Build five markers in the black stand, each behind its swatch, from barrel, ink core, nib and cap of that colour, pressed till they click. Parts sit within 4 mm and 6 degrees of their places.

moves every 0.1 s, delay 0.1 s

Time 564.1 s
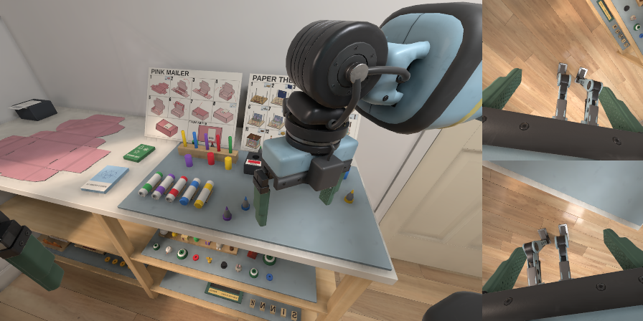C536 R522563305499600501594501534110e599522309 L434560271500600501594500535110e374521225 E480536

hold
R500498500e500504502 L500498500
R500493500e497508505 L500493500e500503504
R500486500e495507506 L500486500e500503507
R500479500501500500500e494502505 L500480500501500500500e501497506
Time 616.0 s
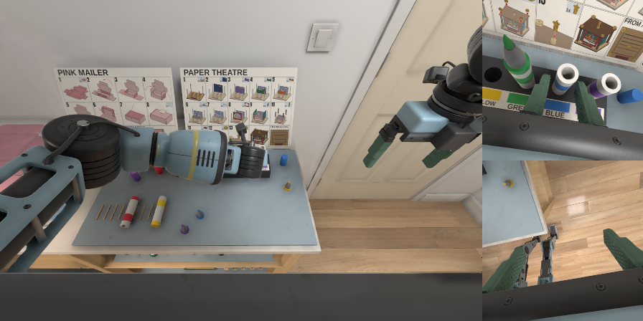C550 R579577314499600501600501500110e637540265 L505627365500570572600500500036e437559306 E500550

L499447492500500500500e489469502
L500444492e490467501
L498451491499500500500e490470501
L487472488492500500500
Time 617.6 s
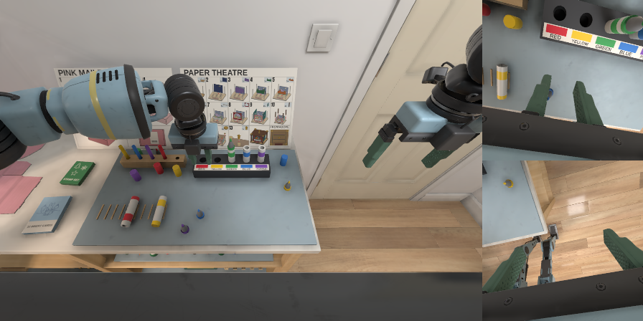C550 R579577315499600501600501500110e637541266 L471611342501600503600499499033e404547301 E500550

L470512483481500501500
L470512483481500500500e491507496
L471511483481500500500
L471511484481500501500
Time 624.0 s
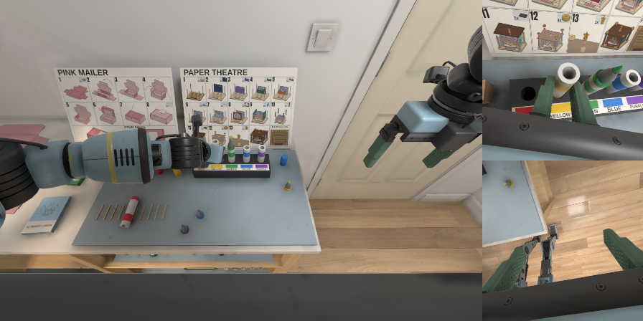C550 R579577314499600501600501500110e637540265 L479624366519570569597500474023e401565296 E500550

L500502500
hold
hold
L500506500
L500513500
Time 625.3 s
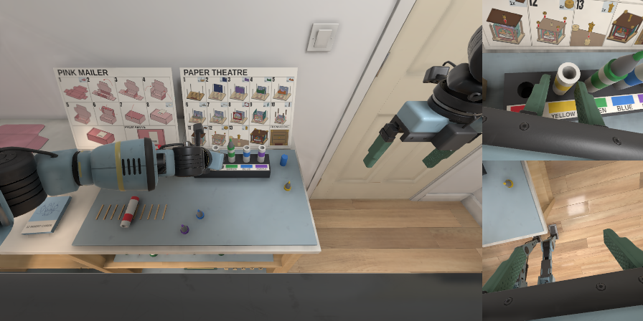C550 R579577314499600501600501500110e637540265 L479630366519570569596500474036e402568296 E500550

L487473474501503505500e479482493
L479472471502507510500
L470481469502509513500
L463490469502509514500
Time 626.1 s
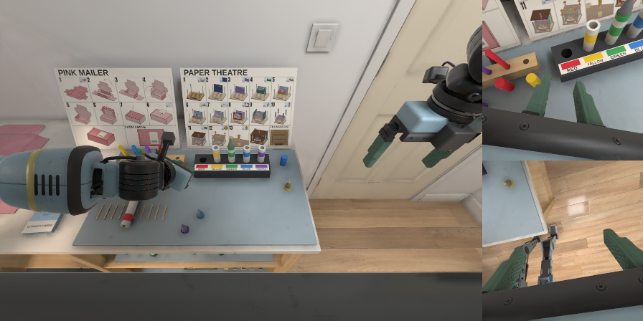C550 R579577314499600501600501500110e637540265 L456617343512570570586527458033e380555283 E500550

L478504487504521523500e488489487
L493504495505532533500e500485503
L500500501505538537500e507479510
L500501501505539539500
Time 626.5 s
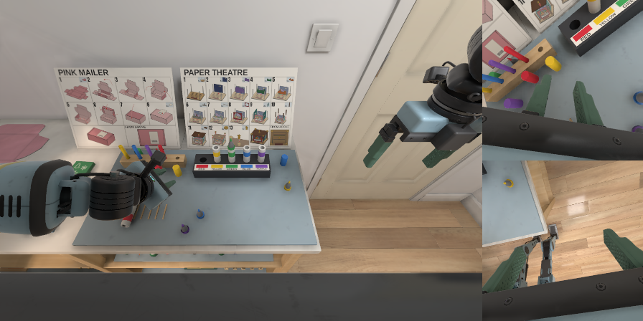C550 R579577314499600501600501500110e637540266 L446619336509571570556555438033e374550277 E500550

L500499500505540538500
L499500499505539538500e512475512
L500500500505539538500
L500500501505538537500e508487507
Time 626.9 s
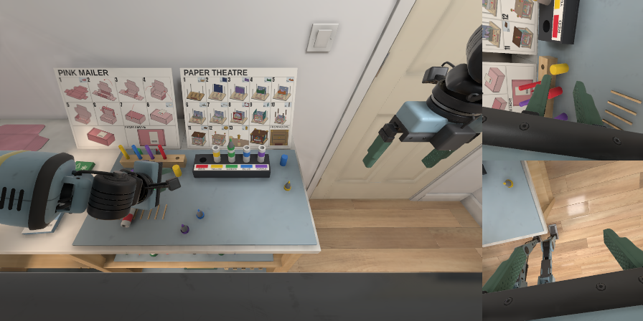C550 R579577314499600501600501500110e637541266 L446620336510571570478570432033e377541282 E500550

L500501500505537536500e501499501
L498501499505536535500e499501499
L486504492504528528500e487508487
L471510482502517519500e471520469
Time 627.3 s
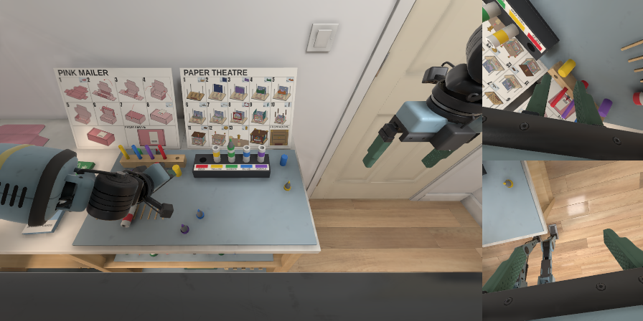C550 R579577315499600501600501500110e637541266 L446620336509571570416543467033e379537284 E500550

L460515475501511515500e462526455
L456516475501510514500e465524449
L456519476501510514500e470521447
L458519478501509513500e477517449
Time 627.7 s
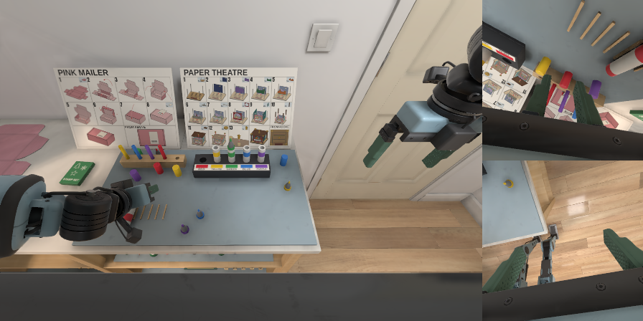C550 R579577314499600501600501500110e637540265 L431626327505572569403520486033e366546266 E500550

L463520480501508512500e484514457
L471519484500507510500e490510469
L484512492500504506500e495506484
hold
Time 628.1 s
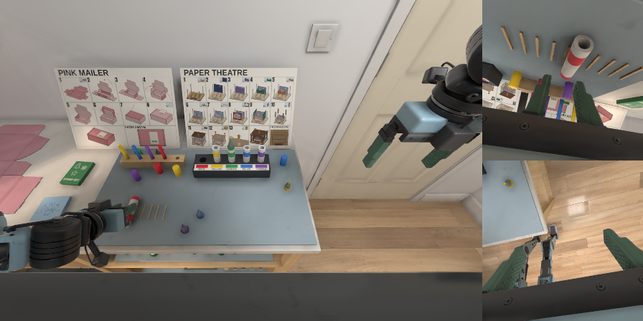C550 R579577314499600501600501500110e637541266 L415634318501572569400502499033e359552248 E500550

L500500500
hold
hold
L501504500
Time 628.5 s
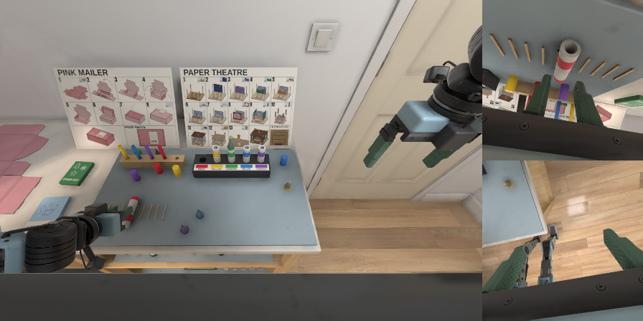C550 R579577314499600501600501500110e637540265 L413635317500572570400500500033e358553247 E500550

L502508500
L501513500
L500516500
L500514500
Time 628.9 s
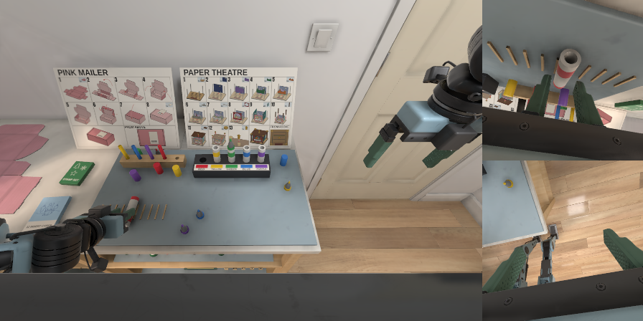C550 R579577314499600501600501500110e637540265 L414639318500572570400500500033e359554249 E500550

L500509500
L500505500
hold
hold
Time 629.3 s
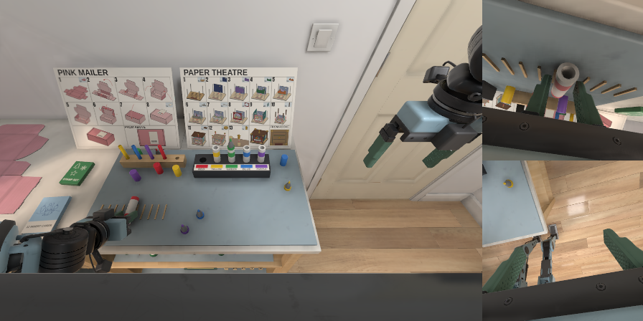C550 R579577314499600501600501500110e637540265 L414642318500572570400500500033e360556251 E500550

L500499500500499500467
hold
L500500500500500500500
hold
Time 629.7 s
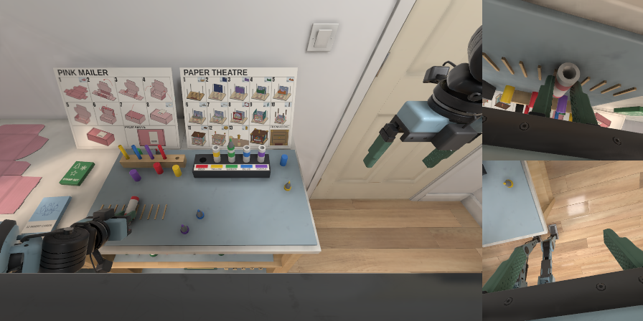C550 R579577314499600501600501500110e637540265 L414642318499572570400500499023e360556251 E500550

L500499500
L501488501500500499500
L504475504499500497500
L514473513497500492500
L526479524496499486500
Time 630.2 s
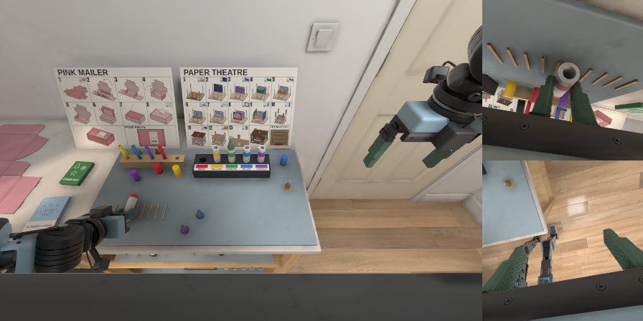C550 R579577314499600501600501500110e637540265 L415637318501572569400502499023e359554249 E500550

L532485531494499483500
L534487532493499482500
L534487532493499482500e513492530
L534488531493498482500e515491532
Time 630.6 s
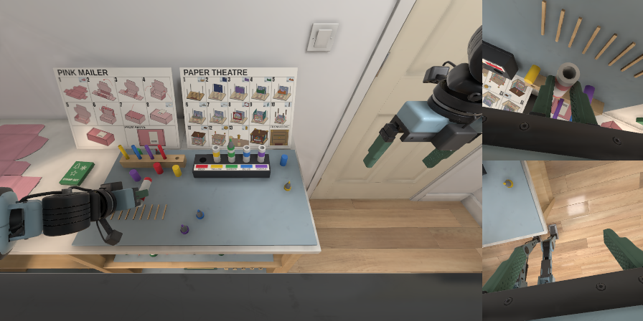C550 R579577314499600501600501500110e637540265 L427630330517576563403525497023e361552257 E500550

L534488532492498483500e517491532
L534490531491499484500
L534488532491499484500
L533491530490499484500
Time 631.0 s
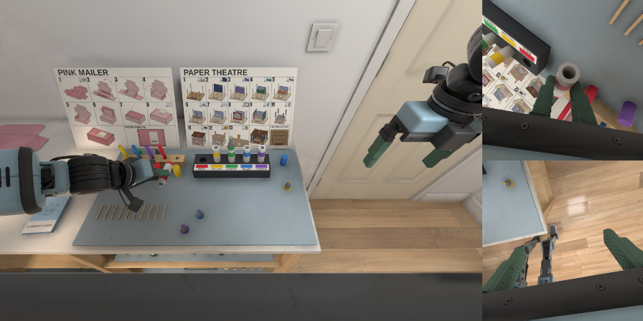C550 R579577314499600501600501500110e637540265 L442625344536576555413548490023e369548271 E500550

L529492528490499486500
L525492525491499488500e522494524
L524493523492498489500e516512515
L527496525490499488500e516528514
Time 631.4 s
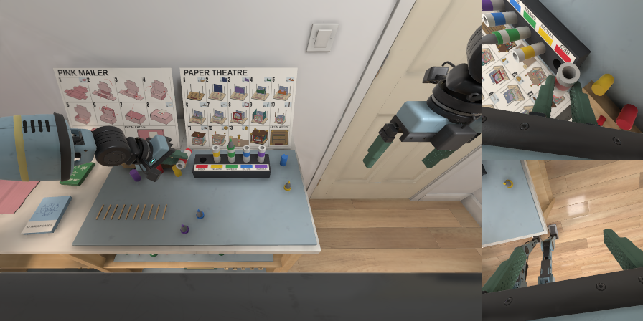C550 R579577314499600501600501500110e637540265 L455621356551574545425563482023e379543284 E500550

L529497527488498486500
L520500517480485483500
L508497507472470481500
L500499500467463481500e504488504
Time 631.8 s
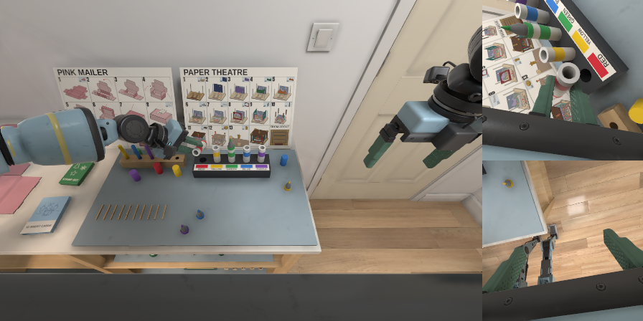C550 R579577314499600501600501500110e637540265 L465619366562570536442572461023e387553289 E500550

L499500499466462481500
L500500500465462481500
L500502500465462481500e505487505
L500500500465462481500
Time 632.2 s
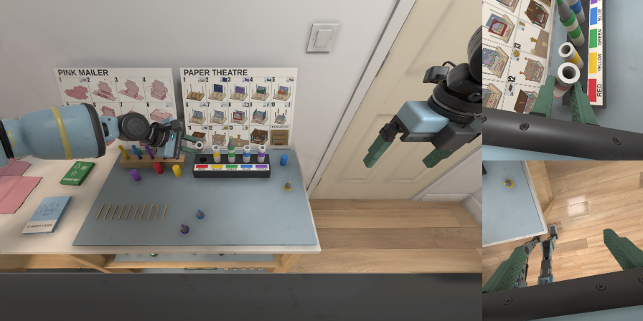C550 R579577314499600501600501500110e637540265 L466619366563569536498547412023e388549291 E500550

L500499499467464482500
L499500499478476488500
L500500500492490495500
hold
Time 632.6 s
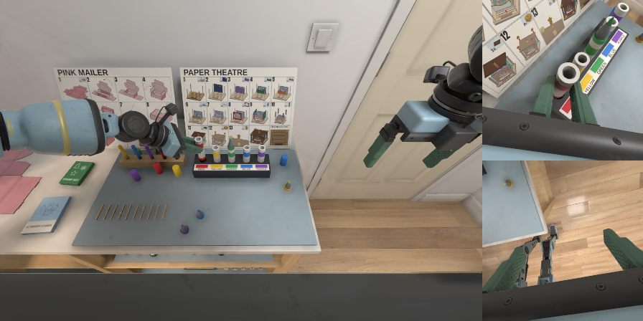C550 R579577314499600501600501500110e637540265 L466619366563570535548501412023e390544293 E500550

L500500500
hold
L500502500
L501503499
L501505499
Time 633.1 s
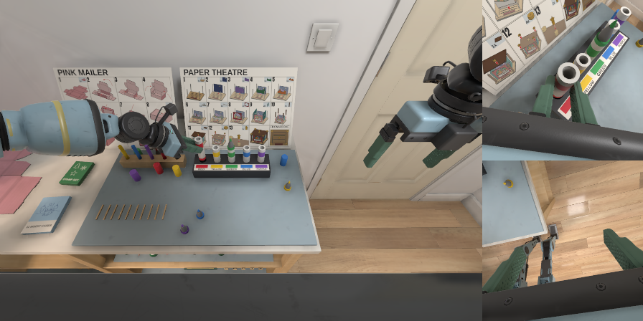C550 R579577314499600501600501500110e637540265 L466620366563569536550500413023e390544293 E500550

L500507500
L500509500
L500509500
L500506500
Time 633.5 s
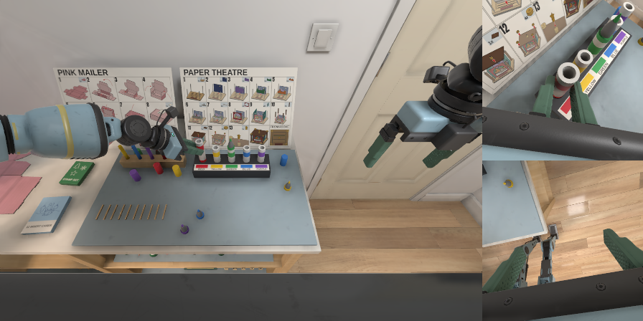C550 R579577314499600501600501500110e637540265 L466622366563569536550500413023e390546293 E500550

hold
hold
L500507500
L500513500
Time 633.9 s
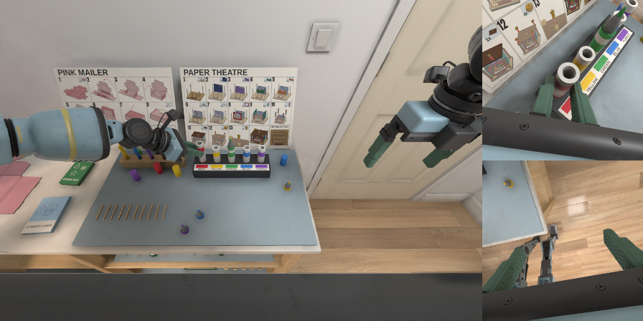C550 R579577314499600501600501500110e637540265 L466624366563569536550500413023e391548293 E500550

L500514500
L500510500500500500513
L500505500
hold
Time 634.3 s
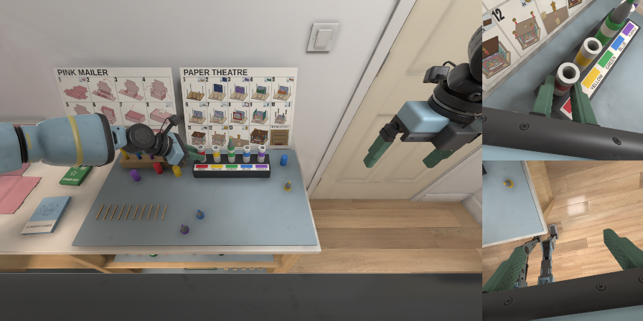C550 R579577314499600501600501500110e637540265 L466629366563569536550500413030e391552293 E500550

hold
L499498499
L491490495
L483481491499499501492
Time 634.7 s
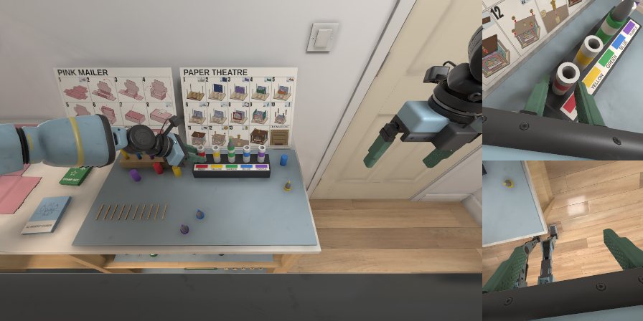C550 R579577314499600501600501500110e637540265 L466629366562569536550500413036e391552293 E500550

L477477491495496503500
L475476494491492506500e492464493
L472480498490490509500e495470494
L468484501490490510500e495479494
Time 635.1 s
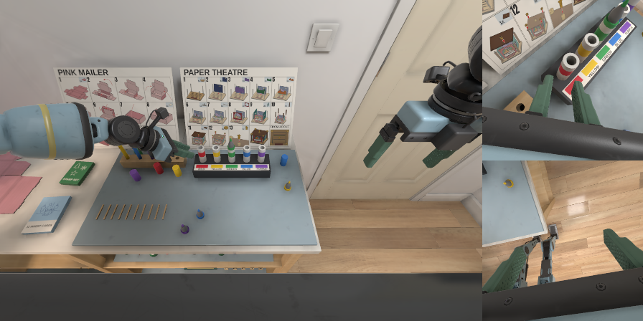C550 R579577314499600501600501500110e637540265 L457620363557574535555497417028e386541290 E500550

L465490504489489509500e495489495
L464492506490489509500e495496496
L464494508491488509500e497501498
L463496509492488510500e500499500
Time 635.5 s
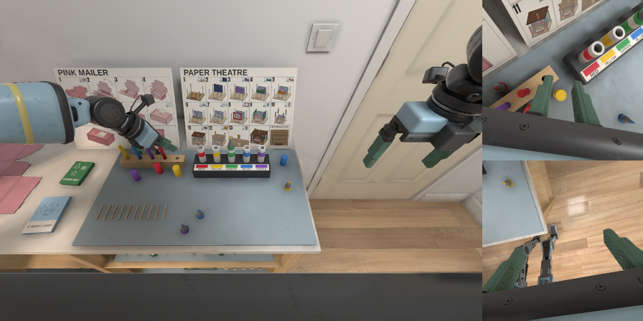C550 R579577314499600501600501500110e637540265 L442615364541586531568493427028e384535287 E500550

L464499510492488510500e504498503
L465503510492488510500e506502505
L469506510493489509500
L473509508495490508500
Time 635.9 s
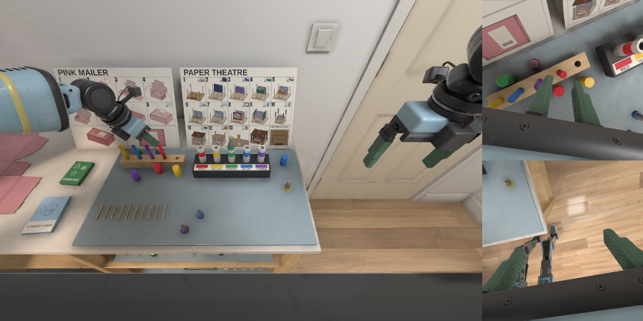C550 R579577314499600501600501500110e637540265 L427614368523594525581496442028e384535288 E500550

L485508504497494505500
L494502502
hold
hold
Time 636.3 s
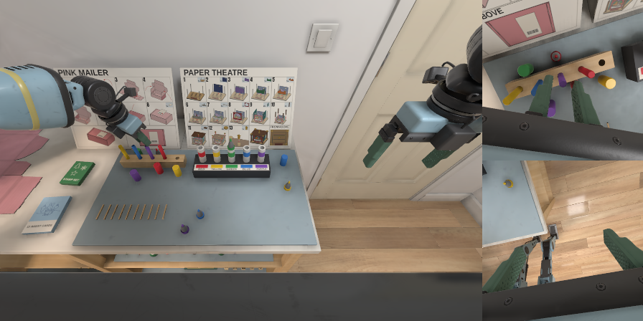C550 R579577314499600501600501500110e637541265 L419617370513597522587499450028e387536290 E500550

L502505500
L503509499
L502513499
L501513500
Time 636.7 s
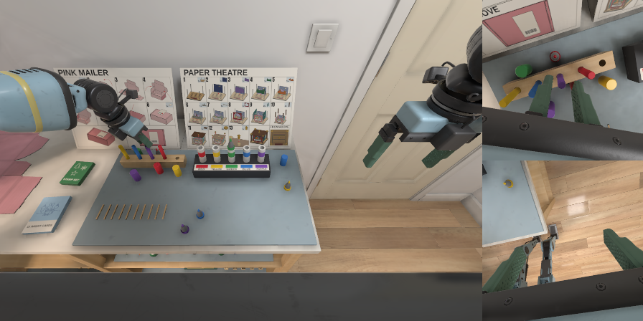C550 R579577314499600501600501500110e637541265 L420620370513597522587500450028e387537290 E500550

L500508500
hold
hold
L500500500500500500481
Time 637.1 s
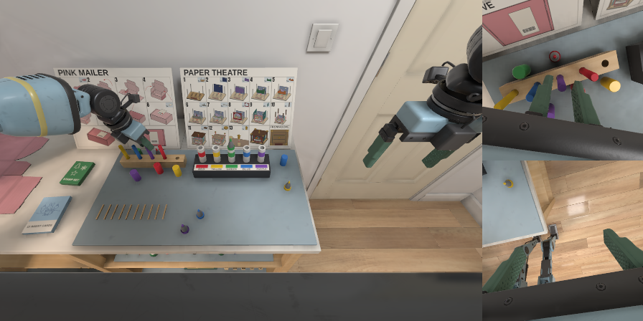C550 R579577314499600501600501500110e637541265 L420622370513597522587500450028e388539291 E500550

hold
hold
hold
L500498500
L500483500
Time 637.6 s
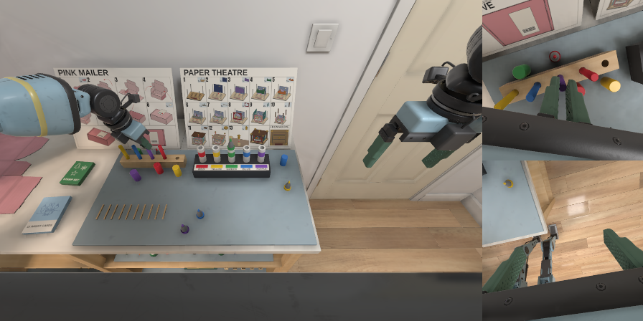C550 R579577314499600501600501500110e637541265 L420622370513597522587500450011e388539291 E500550

L500465500
L500451500e496474494
L500447500
L501446500
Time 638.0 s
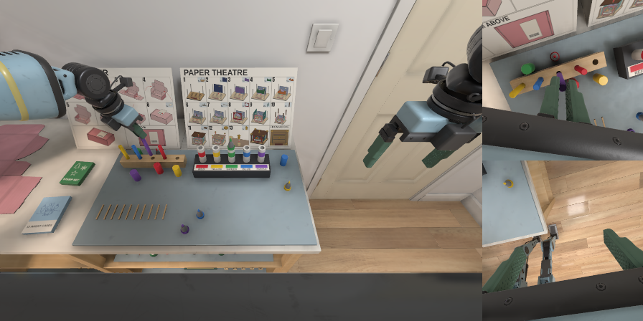C550 R579577314499600501600501500110e637540265 L420606370513596523587500450011e386533289 E500550

L507448500
L525462500e511479503
L544478499e520482510
L555487499e525487514
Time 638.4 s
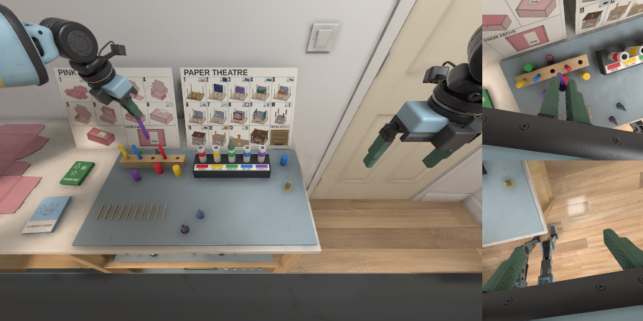C550 R579577314499600501600501500110e637540265 L427588369514596522587499450011e387523287 E500550

L556489499e528488515
L556492498
L555492498
L555493498
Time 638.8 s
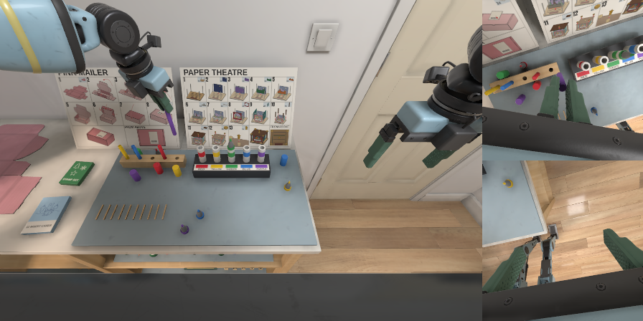C550 R579577314499600501600501500110e637540265 L451583369513597522587500450011e399518293 E500550

L556495498500500500500e537493513
L556497498e540493512
L556496499e542496511
L555500498e542502511
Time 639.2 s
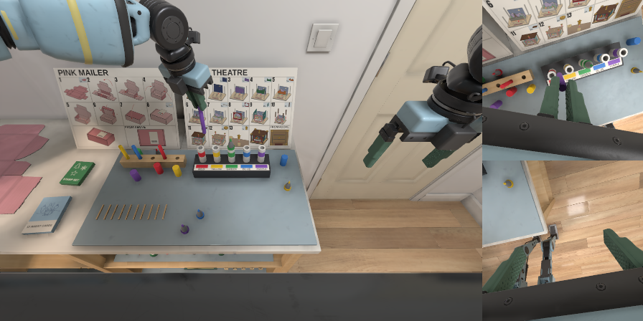C550 R579577314499600501600501500110e637540265 L475581368513597522587500450011e414515299 E500550

L556500498e544503509
L555505498e546507508
L556506499e548509505
L553513499e548514504
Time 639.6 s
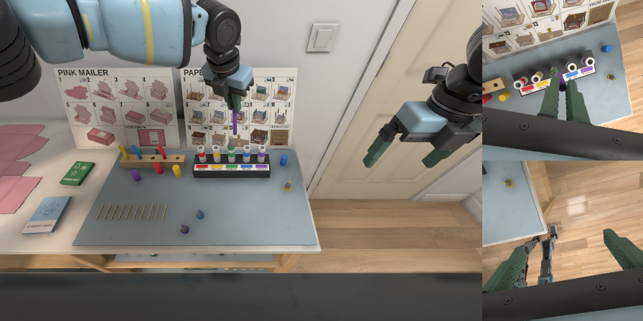C550 R579577314499600501600501500110e637540265 L499582367513597522587500450011e433517303 E500550

L548519498
L535527498
L520525500
L508518500
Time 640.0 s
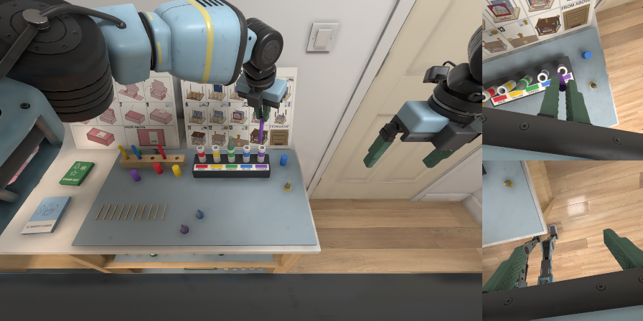C550 R579577314499600501600501500110e637540265 L517591367513597522587500450011e451524304 E500550

hold
L500500500
hold
hold
L501502501
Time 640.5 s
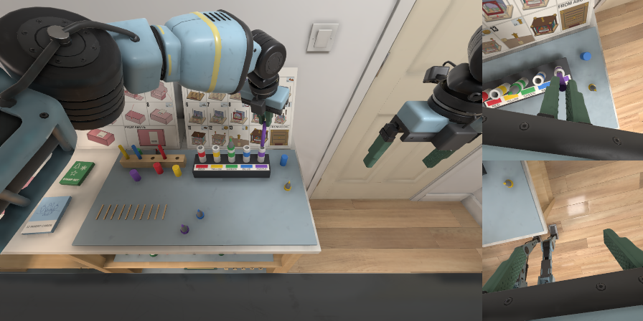C550 R579577314499600501600501500110e637540265 L518594367513597522587500450011e454527305 E500550

L501504501
L501507500
L500510500
L500519500
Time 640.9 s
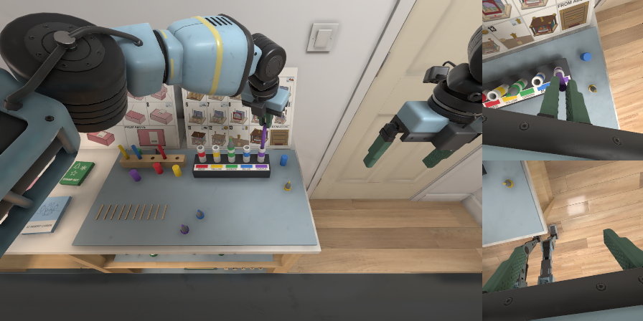C550 R579577314499600501600501500110e637540265 L519596367513597522587499450011e454528305 E500550

L500527500e504512501
L500534500
L500537500
L499534499
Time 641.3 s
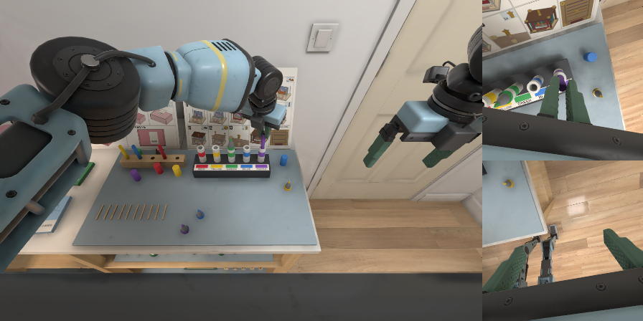C550 R579577314499600501600501500110e637540265 L519609367513597522587500450011e456534306 E500550

L500524500
L500514500
L500509500
hold
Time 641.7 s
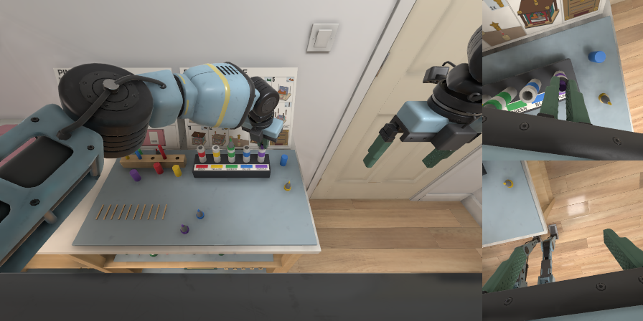C550 R579577314499600501600501500110e637540265 L519618367513597522587500450011e457541306 E500550

hold
hold
L500500500500500500517
hold
hold
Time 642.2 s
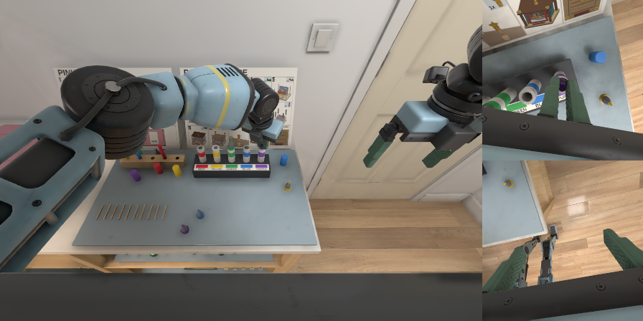C550 R579577314499600501600501500110e637540265 L519619367513597522587500450012e457542306 E500550

hold
L499492500
L495478500500498500500
L483470500500496500500e483472502
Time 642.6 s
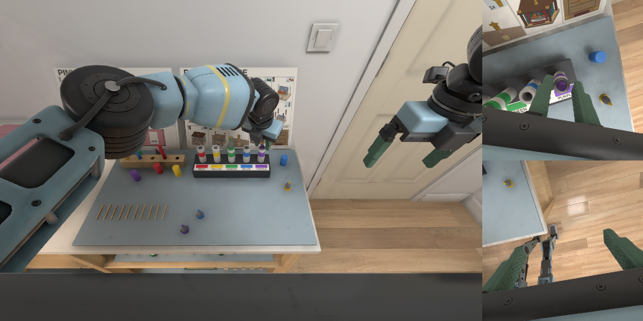C550 R579577314499600501600501500110e637540265 L518618367513597522587500450028e456541306 E500550

L466472501500494501500
L454479501499493500500
L448487502499493500500
L446493502499493500500e458483497
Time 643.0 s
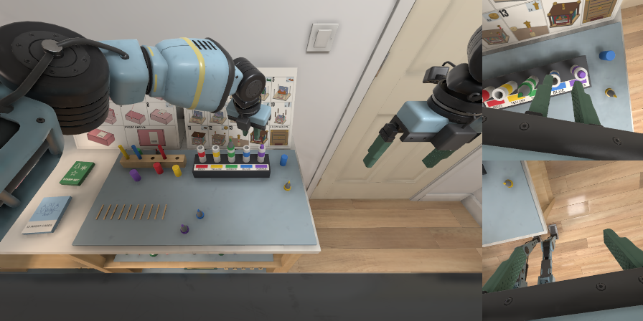C550 R579577314499600501600501500110e637540265 L506606367511597523590500457028e444530307 E500550

L446498501499493500500
L446499501500493500500
L446503501500493501500
L445503502500493501500
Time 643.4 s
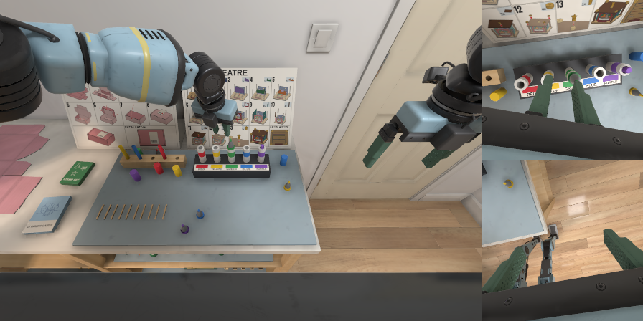C550 R579577314499600501600501500110e637541266 L483605368509597524594499467028e426524305 E500550

L445505502499493500500
L447505502499494500500
L447506502500494500500e462511488
L447507501500493500500e463514487
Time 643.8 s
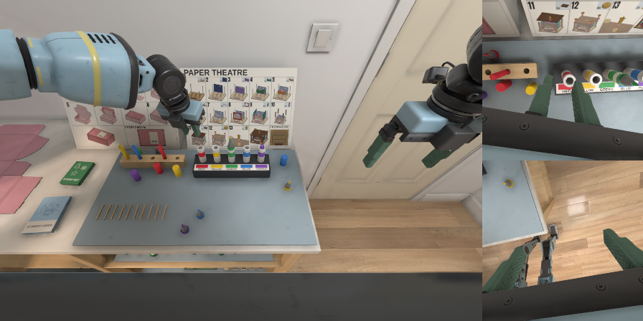C550 R579577314499600501600501500110e637541265 L459606369506597524597500476028e409525301 E500550

L446509501500492500500
L447509502500493500500
L448510502500494501500
L447511502500493501500
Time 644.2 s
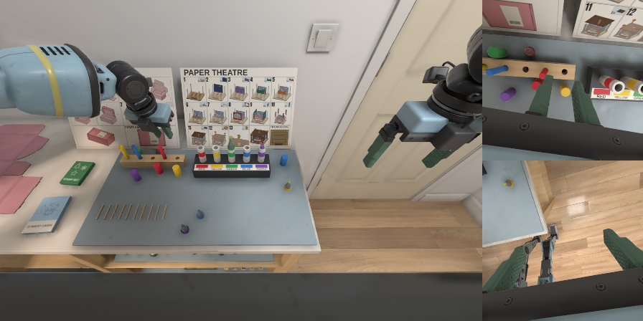C550 R579577314499600501600501500110e637541265 L436610369504597525599499487028e395530295 E500550

L448511502501493500500
L453512501501494500500
L462512501500495500500
L475510501500496500500
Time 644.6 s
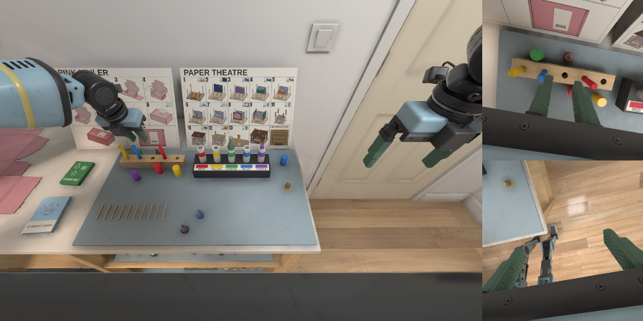C550 R579577314499600501600501500110e637541265 L414615370501597526600500496028e386535289 E500550

L489505501
hold
hold
hold
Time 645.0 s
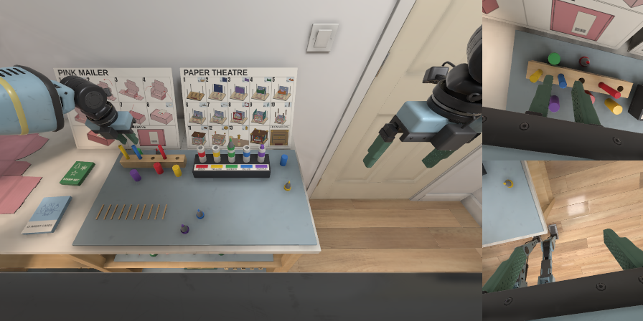C550 R579577314499600501600501500110e637541265 L407617370500597526600500500028e384537288 E500550

L502504499
L503509499
L502513499
L500512500
